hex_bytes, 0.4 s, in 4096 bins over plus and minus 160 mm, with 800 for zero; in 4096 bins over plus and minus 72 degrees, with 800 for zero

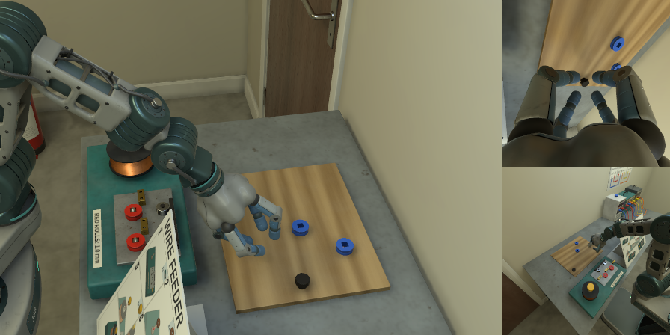R 33 854 752, 54 84 2, 83 -54 -12, 36, tips 0 -28 157, 28 0 157, 0 27 157, -27 0 157. Base. Camera 959, 1 67 74, 100 -2 0

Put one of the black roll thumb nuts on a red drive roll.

71F97E98F8D57E36E2C63800800800800800800800800800800800800800800800
